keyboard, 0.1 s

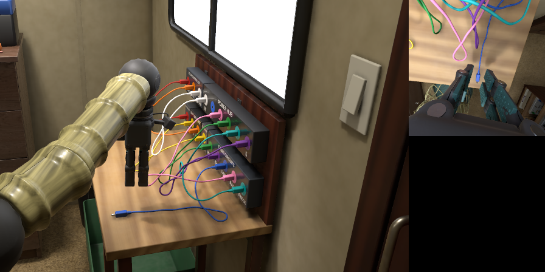R -135 503 894, -5 100 0, 14 1 -99, 26. Camera 1366, 2 41 91, 100 -4 0

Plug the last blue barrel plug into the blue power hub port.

> a2 f16 s2 q3
